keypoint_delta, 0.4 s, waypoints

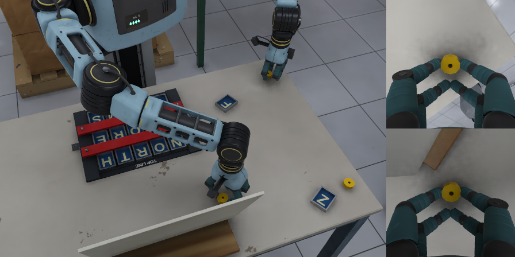R 87 883 494, 0 100 0, -83 0 55, 21, tips 19 -18 130, 19 20 131, -19 6 126, -19 -7 126. L 266 883 940, 0 100 0, 47 0 88, 23, tips 19 19 130, 19 -20 131, -19 -7 126, -19 7 126. Base. Camera 900, 0 78 63, 100 0 0

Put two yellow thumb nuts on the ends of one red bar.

R500486500487500508513500492t500528484i500458471m500474481r500527481 L500486500493500486507500514t500488495i500521492m500507498r500493497 B500500500
